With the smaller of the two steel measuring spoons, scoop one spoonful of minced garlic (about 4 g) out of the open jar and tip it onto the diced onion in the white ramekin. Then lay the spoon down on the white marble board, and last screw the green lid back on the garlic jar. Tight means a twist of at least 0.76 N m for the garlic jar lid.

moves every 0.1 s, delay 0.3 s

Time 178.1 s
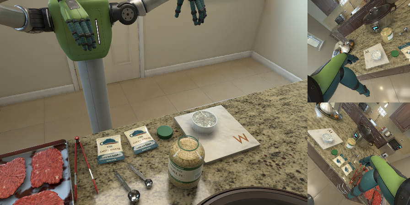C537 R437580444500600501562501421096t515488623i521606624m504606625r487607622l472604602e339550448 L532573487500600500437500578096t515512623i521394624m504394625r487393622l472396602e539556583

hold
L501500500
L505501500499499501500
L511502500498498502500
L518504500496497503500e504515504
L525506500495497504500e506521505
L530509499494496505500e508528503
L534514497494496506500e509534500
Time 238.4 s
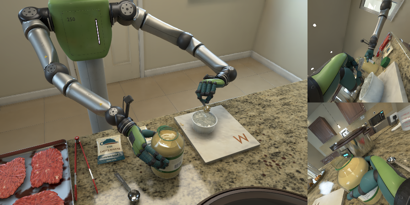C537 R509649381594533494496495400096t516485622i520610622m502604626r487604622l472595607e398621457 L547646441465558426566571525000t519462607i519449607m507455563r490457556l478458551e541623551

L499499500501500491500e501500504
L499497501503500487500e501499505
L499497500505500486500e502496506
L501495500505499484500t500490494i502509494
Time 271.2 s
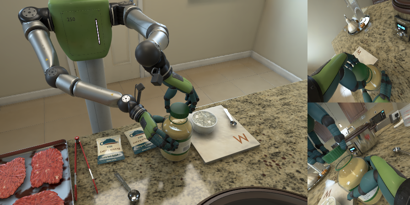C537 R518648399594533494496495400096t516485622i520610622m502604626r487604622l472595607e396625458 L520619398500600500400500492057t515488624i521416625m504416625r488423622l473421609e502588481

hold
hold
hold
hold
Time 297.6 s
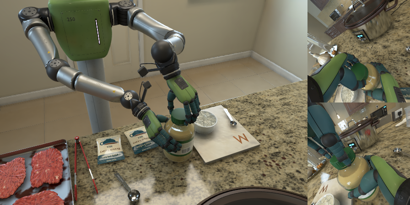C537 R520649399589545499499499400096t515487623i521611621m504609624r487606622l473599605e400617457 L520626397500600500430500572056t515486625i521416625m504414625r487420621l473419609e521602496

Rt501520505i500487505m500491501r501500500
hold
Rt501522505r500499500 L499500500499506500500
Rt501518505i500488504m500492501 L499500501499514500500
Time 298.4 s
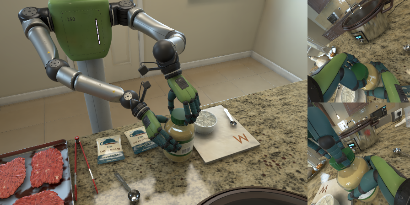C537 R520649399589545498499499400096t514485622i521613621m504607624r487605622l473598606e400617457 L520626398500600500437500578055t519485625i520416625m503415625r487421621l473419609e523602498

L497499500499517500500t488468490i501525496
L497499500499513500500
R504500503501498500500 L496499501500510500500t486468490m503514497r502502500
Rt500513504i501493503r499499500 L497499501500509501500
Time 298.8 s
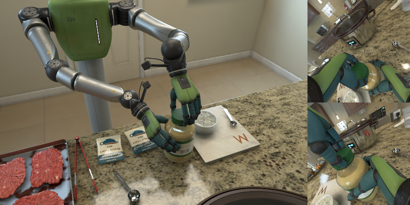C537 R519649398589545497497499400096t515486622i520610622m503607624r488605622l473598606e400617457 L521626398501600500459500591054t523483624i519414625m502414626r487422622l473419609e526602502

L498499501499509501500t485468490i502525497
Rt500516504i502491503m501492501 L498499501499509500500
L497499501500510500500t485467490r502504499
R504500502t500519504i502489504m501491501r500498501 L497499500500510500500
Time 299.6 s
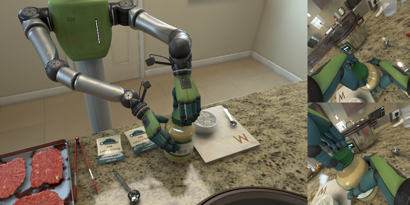C537 R519649399589545496496500400096t516487623i519610622m503607624r487606622l473598605e400617457 L521627398500600500479500598055t521484624i520414625m502414625r487421622l473419609e528603503

hold
Rt499526504i501487504m500490501 Lt490467490i501522497m503515497r501505500
hold
Rt500528504i501485505m500489501l500502499
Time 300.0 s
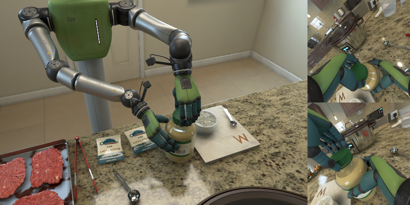C537 R519649399589545495494500400096t516488623i519609623m504605625r487604622l472598606e400618457 L521627398500600500479500598056t514485624i521415625m503413625r488419622l473419609e527603503

Rt499529504i501485505r501498500
hold
Rt500531504i501482506m501488501
Rt500533504i501481506r500498500 Lt492467490i499522497
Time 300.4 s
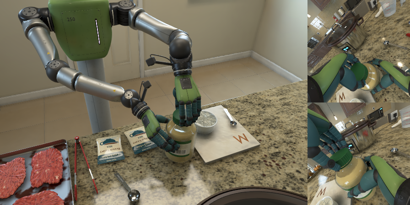C537 R519649399589545495494499400096t516490624i519610622m503605625r487604622l472597606e400618457 L521627398501600500479500598056t513485624i522415625m504413625r488419622l473419609e527603503

L499500501500506500500
Rt500535504i501480506m500487501r500497501 L499500501500509500500
Rt500537504i501479506r500496501 L499500501500510500500
L498500501500509500500
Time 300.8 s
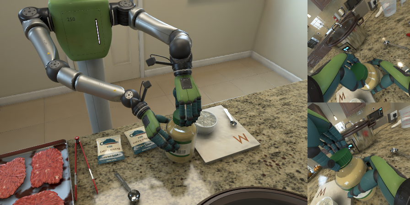C537 R519649398589545494494499400096t516490624i519610622m504604625r488603622l473597606e400618457 L521627398501600500479500598055t513485624i522415625m504413625r488418622l473419609e527603503

Rt500539503i501478506m501486501r500497500 L498500501500507500500
Rt500540503
Rt499541503i501478506r500496501
R501500500
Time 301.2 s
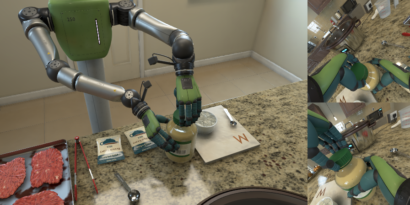C537 R519649398589545494493499400096t517490624i519609623m503604625r487603622l473598606e400618457 L521627398501600500487500599056t515485624i521415625m504413625r487419622l473419609e528603503

hold
hold
hold
hold
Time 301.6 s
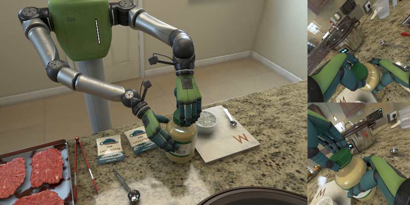C537 R519649398589545493493499400096t517490624i519610622m503604625r487603622l473598606e400618457 L521627398501600500488500599056t515485624i521415625m504413625r487419622l473419609e528603503

Lt492467490r502506499
hold
hold
hold
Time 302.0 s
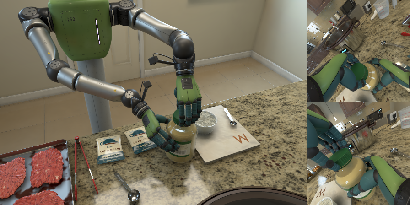C537 R519649398589545493493499400096t517490624i519610622m503604625r487603622l473598606e400618457 L521627398501600500488500599056t515485624i521415625m504413625r487419622l473419609e528603503

hold
hold
hold
hold
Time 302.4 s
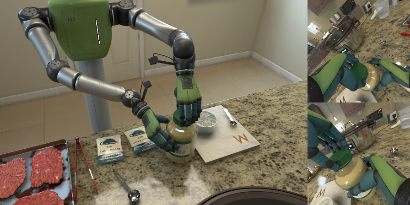C537 R519649398589545493493499400096t517490624i519610622m503604625r487603622l473598606e400618457 L521627398501600500488500599056t515485624i521415625m504413625r487419622l473419609e528603503

hold
hold
hold
hold
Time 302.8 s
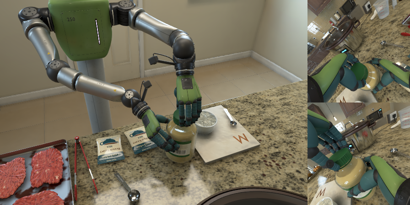C537 R519649398589545493493499400096t517490624i519610622m503604625r487603622l473598606e400618457 L521627398501600500488500599056t515485624i521415625m504413625r487419622l473419609e528603503

hold
hold
hold
hold
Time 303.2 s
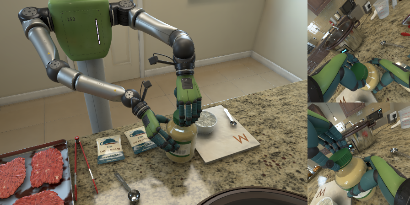C537 R519649398589545493493499400096t517490624i519610622m503604625r487603622l473598606e400618457 L521627398501600500488500599056t515485624i521415625m504413625r487419622l473419609e528603503

hold
hold
hold
hold
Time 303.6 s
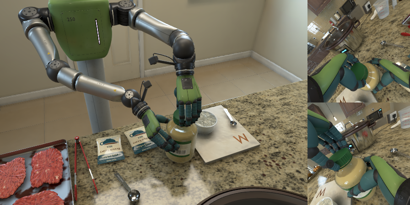C537 R519649398589545493493499400096t517490624i519610622m503604625r487603622l473598606e400618457 L521627398501600500488500599056t515485624i521415625m504413625r487419622l473419609e528603503

hold
hold
hold
hold
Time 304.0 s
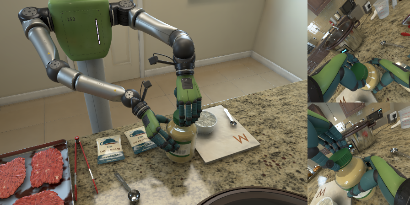C537 R519649398589545493493499400096t517490624i519610622m503604625r487603622l473598606e400618457 L521627398501600500488500599056t515485624i521415625m504413625r487420622l473419609e528603503

R500500500500500500500 Lt490467490
hold
hold
hold
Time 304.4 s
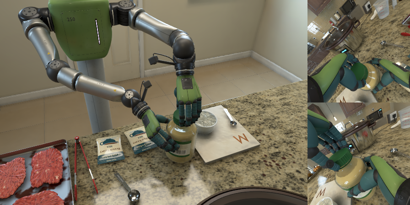C537 R519649398589545493493499400096t517490624i519610623m503604625r487603622l473598606e400618457 L521627398501600500488500599056t515485624i521415625m504413625r487419622l473419609e528603503

Rt499539503i502479506m501487501r500498500l500502499 L497500502500500500500
Rt501518504i502493502m501500498r501504498l499509495 L497500502500496500500
Rt504490495i502512492m501518490r500521488l497522484 L497500502500495500500
Rt500476486i502520485m500522486r500525484l497524481 L497500502500496500500
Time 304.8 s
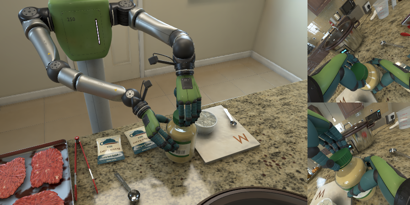C537 R519649398589545491491498400096t517490624i519610622m503604625r487603622l473598606e400618458 L521627398501600500488500599056t515485624i521415625m504413625r487419622l473419609e528603504

Rt498472481i502518486m500519488r500519488 L498500502500498500500t496467491r501506499
Rt496479484i501511490m500512491r500509493 Lt504466492i498518498m499515498r501506499
Rt497494493r500505496l499504495 Lt508465492i498516498m499514498
R499500500500499500500i500501499m500503498l499503496 Lt510465492r500506500
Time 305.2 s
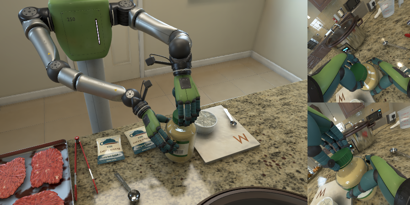C537 R519649398589545493492499400096t519475617i521623613m504622614r487624610l470619590e400618457 L520627398500600499480501598055t504486623i523419625m506413625r489417622l473419609e528604504

R494498500501497500500
R487497501 Lt510465492i498517497m499514498
R480496500
R477495501 Lt510465491i498518497
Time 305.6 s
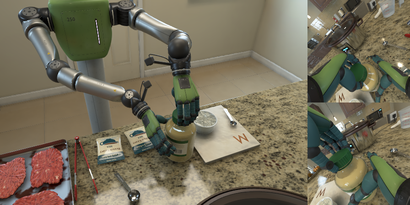C537 R519649399589545494494499400096t515464606i521630607m504630608r487631604l470623586e398618456 L520627398501600499480501598055t506486623i523418626m506413625r489417622l473419609e528604504

R474493501e467500485
R471491501 L499499500500499500500t510464491r500506499
R468487501500499500500 L499497500500498500500
R465483502 L499495499500498500500
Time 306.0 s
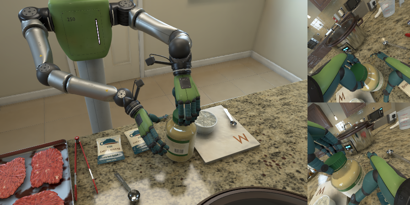C537 R510647399589545496495500400096t515464606i521629607m504631608r487631604l470623586e386619450 L520627399501600499480501598055t510486624i522418625m505414625r488418622l473419609e528603504

R463478502e458490487 L499492496500496500500
R461474502e457485488 L500490493500494500500
R461474501e459484490 L500488488499491500500
R464475502e462485493 L500488484498489500500
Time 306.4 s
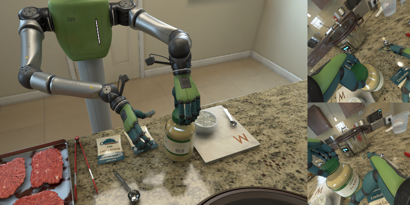C537 R496641400589545496496500400096t515464606i521629607m504631608r487631604l470623586e369617444 L520626399500600501478500597056t514487624i522418625m504415625r488420621l473419609e527603503

R469477502e468487496 L500490480499487500500
R475482501e475489498 L500490477500485500500
R485490500 L500491476500484500500
R495497501 L500493476499484499500
